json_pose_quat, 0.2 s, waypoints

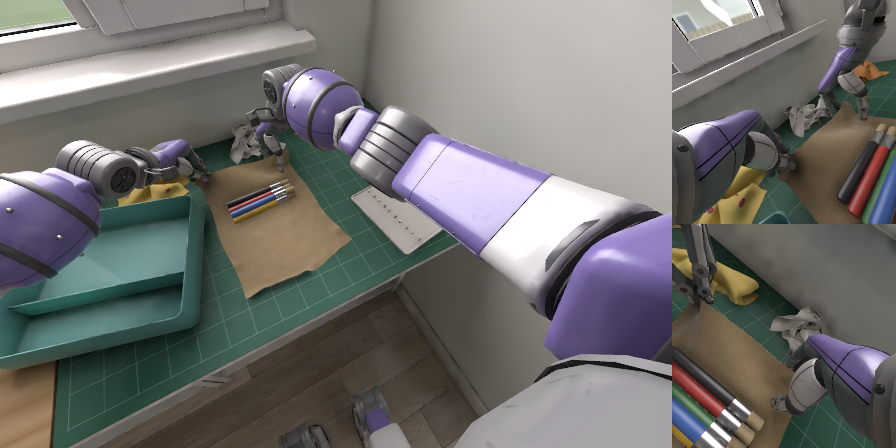R 674 -83 28, -26 2 -96, 92 31 -24, 26, tips 15 26 125, 21 67 125, 4 67 125, -13 68 122. L 659 89 68, 14 -23 -96, -93 30 -21, 0, tips 20 -42 126, 22 -54 127, 6 -41 122, -13 -47 122. Base. Head -23 56. Camera 152 -28 500, 51 -22 -83, -40 -92 0
{"right": {"position": [0.674, -0.083, 0.028], "rotation": [0.114, -0.584, -0.801, 0.070], "gripper": 0.026, "thumb": [0.015, 0.026, 0.125], "index": [0.021, 0.067, 0.125], "middle": [0.004, 0.067, 0.125], "ring": [-0.013, 0.068, 0.122]}, "left": {"position": [0.659, 0.089, 0.068], "rotation": [0.008, 0.575, -0.807, 0.136], "gripper": 0.000, "thumb": [0.020, -0.042, 0.126], "index": [0.022, -0.054, 0.127], "middle": [0.006, -0.041, 0.122], "ring": [-0.013, -0.047, 0.122]}, "base": [0.000, 0.000, 0.000], "head": [-0.409, 0.983]}

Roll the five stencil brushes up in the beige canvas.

{"right": {"position": [0.677, -0.082, 0.027], "rotation": [0.112, -0.588, -0.798, 0.066], "gripper": 0.017, "thumb": [0.015, 0.031, 0.125], "index": [0.021, 0.062, 0.125], "middle": [0.004, 0.062, 0.125], "ring": [-0.013, 0.063, 0.122]}, "left": {"position": [0.659, 0.089, 0.069], "thumb": [0.020, -0.082, 0.106], "index": [0.019, -0.028, 0.115], "middle": [0.005, -0.038, 0.120]}}
